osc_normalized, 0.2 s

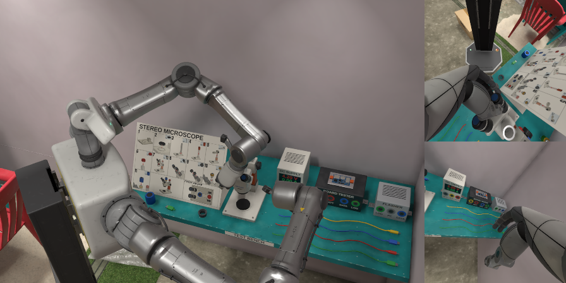R 584 -360 289, -1 1 -100, 99 17 -1, 69, tips 12 8 134, 26 94 136, 7 94 135, -11 44 71. L 513 2 247, 44 61 -66, 77 13 63, 23, tips 15 -29 134, 26 -67 135, 6 -69 135, -12 -47 60. Base. Camera -55 -1056 1362, 34 70 -62, 87 -48 -7

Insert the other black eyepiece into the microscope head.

[0.000, 0.000, 0.000, 0.000, 0.000, 0.000, -0.34, 0.000, 0.000, 0.000, 0.000, 0.000, 0.000, 0.000, 0.000, 0.000, 0.000, 0.000, 0.000, 0.014, 0.011, -0.024, 0.000, 0.000, 0.000, 0.85, 0.000, 0.000, 0.000, 0.000, 0.000, 0.000, 0.000, 0.000, 0.000, 0.000, 0.000, 0.000, 0.000, 0.000, 0.000]
